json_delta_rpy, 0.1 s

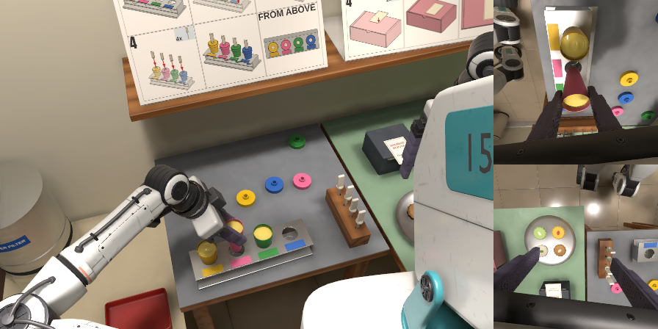R 422 -177 285, 0 0 -100, 0 100 0, 128. L 420 243 133, 15 -41 -90, 94 35 0, 44. Base. Camera -87 225 932, 66 -2 -75, -9 -99 -5

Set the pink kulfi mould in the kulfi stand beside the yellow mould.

{"left": {"grip": 0.27}}
